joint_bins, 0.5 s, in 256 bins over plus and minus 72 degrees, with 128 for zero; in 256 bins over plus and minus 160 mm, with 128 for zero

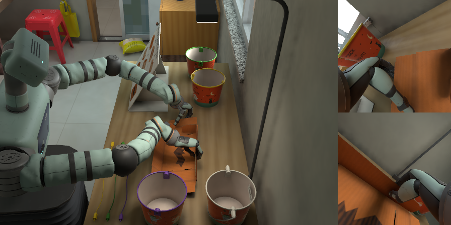R joints 99 15 -93 67 63 -95 138, 657 32 60, 36 -9 -93, 88 -31 37, 0, tips 11 35 102, 18 41 105, 2 45 104. L joints 77 56 -72 77 77 -87 111, 648 303 17, -6 -5 -100, -77 -63 8, 69, tips 11 25 96, 18 -56 105, 3 -57 105. Torso joints 188. Base. Camera 466 -904 1041, 7 78 -63, 100 -9 0

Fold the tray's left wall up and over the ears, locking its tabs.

126 126 131 117 133 137 114 0 128 128 128 128 128 128 128 128 128 128 132 128 137 123 129 126 218 128 128 128 127 129 127 128 128 128 128 128 128 128
